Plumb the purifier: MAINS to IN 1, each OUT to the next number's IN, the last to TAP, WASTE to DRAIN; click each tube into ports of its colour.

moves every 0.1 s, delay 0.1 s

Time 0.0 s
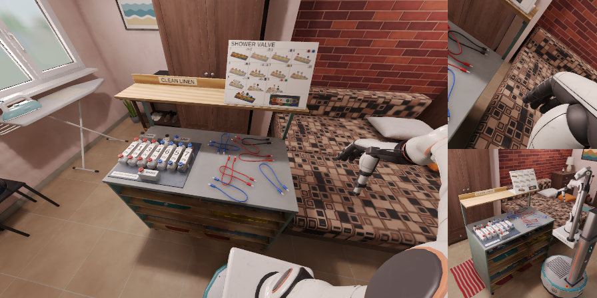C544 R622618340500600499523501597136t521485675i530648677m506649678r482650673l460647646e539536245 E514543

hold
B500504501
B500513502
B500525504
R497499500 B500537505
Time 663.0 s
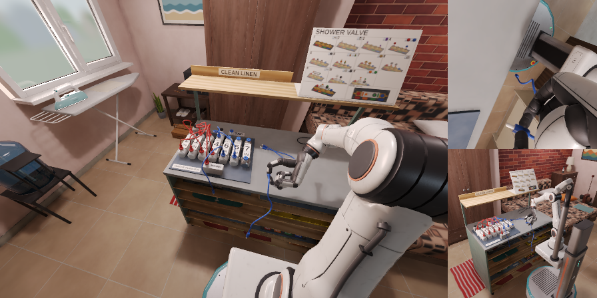C544 R551643356409538517514566426000t525552654i526579656m509564589r486561579l468560572e563544285 E514543

R503499540480517503500
R501499542479516503500
R496499543479516503500
R484500540479515503500
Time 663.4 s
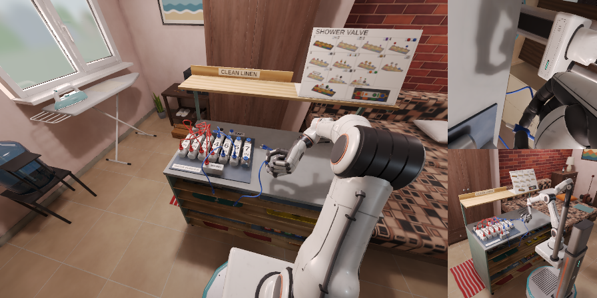C544 R552643377414544527488534407000t525552654i526579656m509564589r486561579l468560572e571558305 E514543

R473500534480514503500
R464501525482513503500
R462502517485511503500
R466502511488508502500
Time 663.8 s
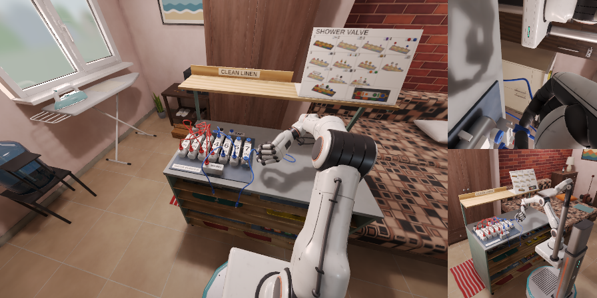C544 R540645390419551528470505405000t525552654i526578656m509564589r486561579l468560572e568566315 E514543

R472501508492506502500
R479500504496504502500
R484499502
R492499500
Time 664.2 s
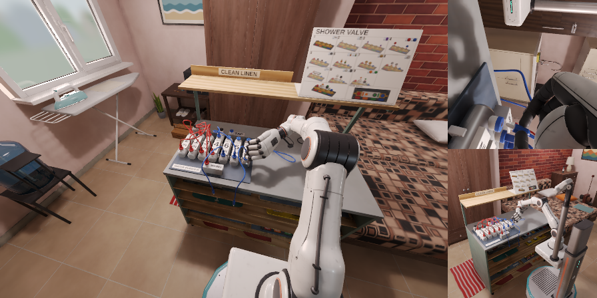C544 R529646394420553528463492407000t525552654i526578656m509564589r486561579l468560572e565568317 E514543

R498498499t504521489i504481489m500500499
Rt503517492i503485492m500501498r499501499l501501499
Rt503513494i502489494r499502498
Rt503511495i502490495r500501499
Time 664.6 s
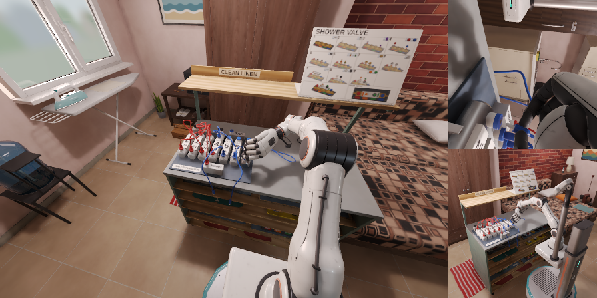C544 R527646394420553528463493408000t525551654i526579656m509565587r485561578l468560571e565567317 E514543

R500499499m500499501l500499501
Rr500499501
hold
hold
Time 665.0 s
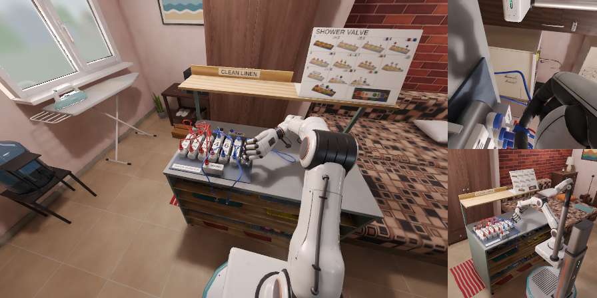C544 R527646394420552529463493407000t525551654i526579657m509564588r486562578l468560571e565567317 E514543

hold
hold
hold
hold
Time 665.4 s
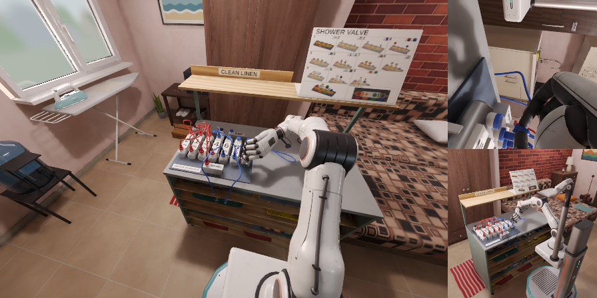C544 R527646394420552529463493407000t525551654i526579657m509564588r486561579l468559572e565567317 E514543

hold
hold
hold
hold
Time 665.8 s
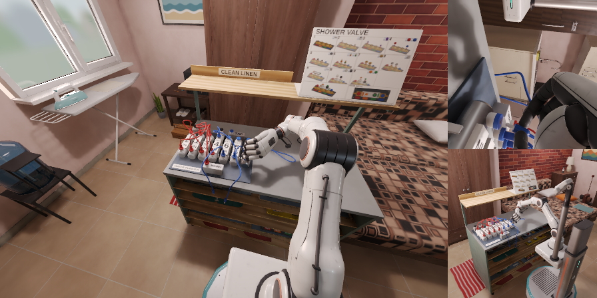C544 R527646394420552529463493407000t525551654i526579657m509564588r486561579l468559572e565567317 E514543

hold
hold
hold
hold
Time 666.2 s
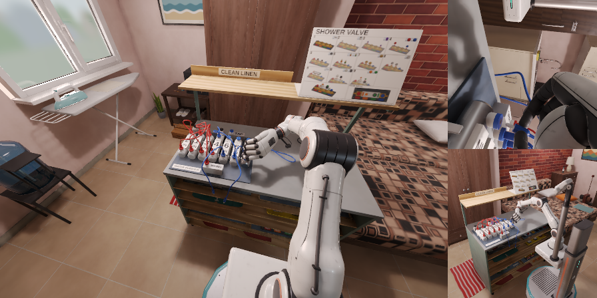C544 R527646394420552529463493407000t525551654i526579657m509564588r486561579l468559572e565567317 E514543

hold
hold
hold
hold
R498502497502500499500
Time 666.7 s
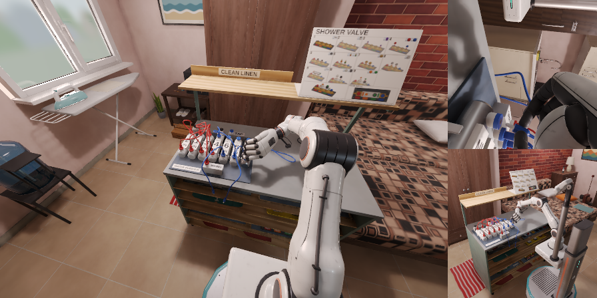C544 R527646394420552529463493407000t525551654i526579657m509564588r486561579l468559572e565567317 E514543

R496504496504500498500
R497505497
R500505498t502514493i502487493m500500501l501500500
R501505499t502517492i503484491
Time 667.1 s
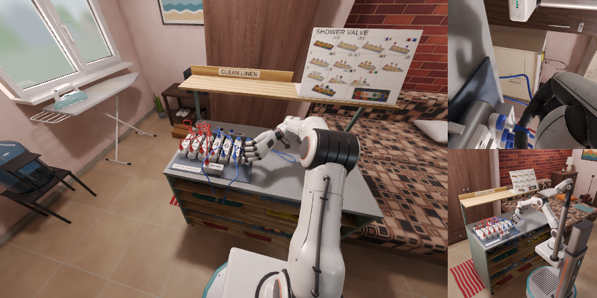C544 R526648394421553530463497407000t525551654i526579657m509564588r486561579l468559572e564566316 E514543

R501503499t502513494i502488494m499500500
R502504499t503514494i503487493
R503504499t503516492i503484491
R503504498t504519490i504482489
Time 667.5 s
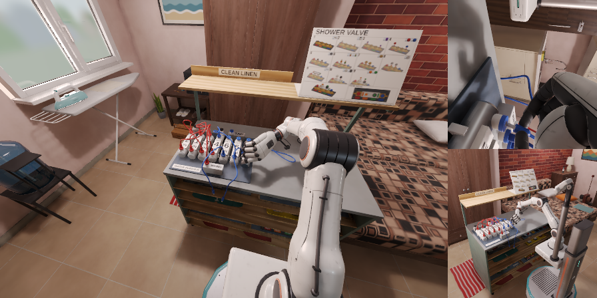C544 R526649394421553530462497407000t524552654i526579657m509564588r486561579l468559572e564566316 E514543

R504504498t505521489i505480487m501500500
Rt505523488i505477486
R504504499t506524487i505477485
hold
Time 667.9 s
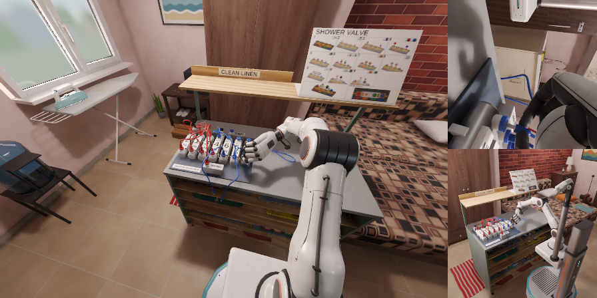C544 R527649394421553531462497407000t524552654i526579656m509564588r486561579l468559572e564566316 E514543

hold
hold
hold
R505505497
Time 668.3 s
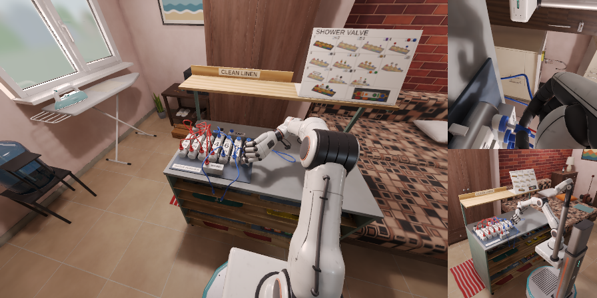C544 R527648394421553531462497407000t524552654i526579656m510564588r486561579l468559572e564566316 E514543

R506506497t506522488i505478487
R507507497t506521489i505479488
R506507497t504520489i504479487
R505506497t504519490i504480488
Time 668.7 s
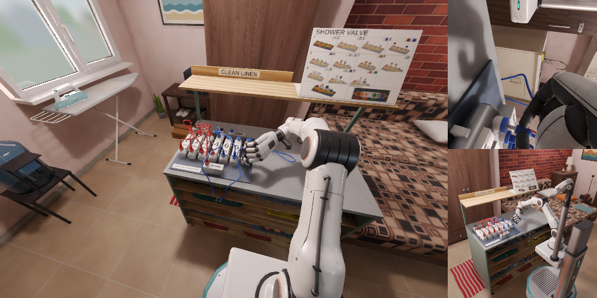C544 R528649393421553531462497407000t522552654i526579656m510564588r486561579l468559572e565566316 E514543

R505506497
R504505498
R503502497
hold
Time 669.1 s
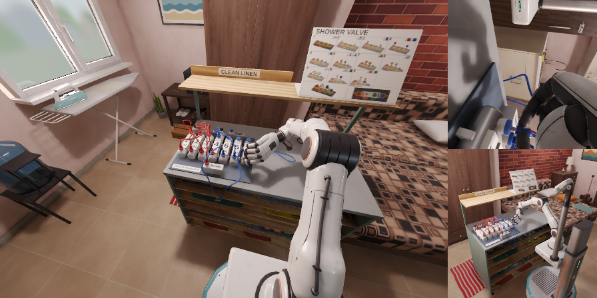C544 R529650393421553530462497407000t522552654i527579657m510564588r486561579l468559572e565567316 E514543

hold
hold
hold
hold
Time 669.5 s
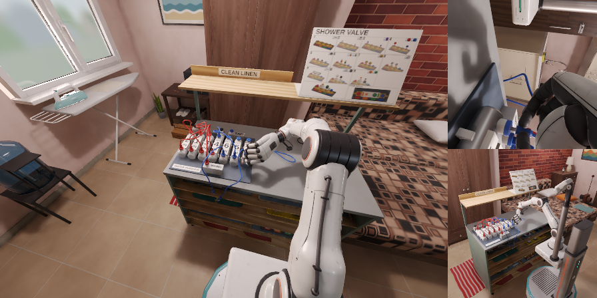C544 R530650393421553531463497407000t521552654i527579657m510564588r486561579l468559572e566567316 E514543

R503502498501500503500
R503503498502500507500t507519490i503482489
R504504498502500509500
R504505498501500509500
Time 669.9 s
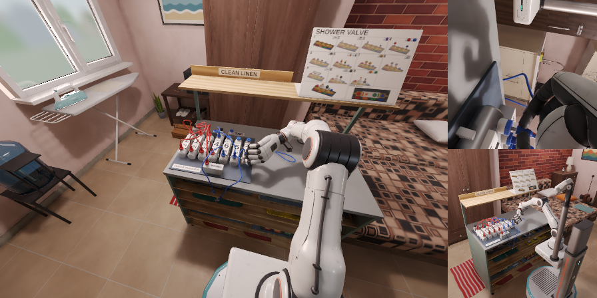C544 R530650393416545532463496407000t521552654i526579657m510564588r486561579l468559572e567569317 E514543

R503505497501500508500
R502505498501501507500
hold
R501503498500500501500
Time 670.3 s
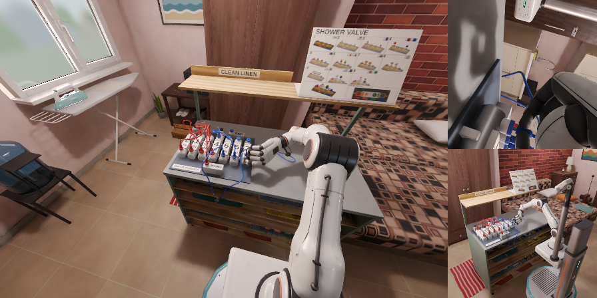C544 R531651393413537533462494408000t522552654i526579657m510564588r486561579l468559572e569572319 E514543

hold
hold
hold
hold
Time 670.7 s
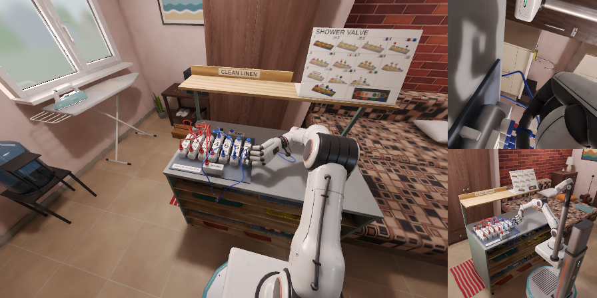C544 R531651393413536533463494407000t522552654i526579657m510564588r486561579l468559572e570572319 E514543

R500503498t506520489i504481488
R500504498
R500505498
R500506498
hold
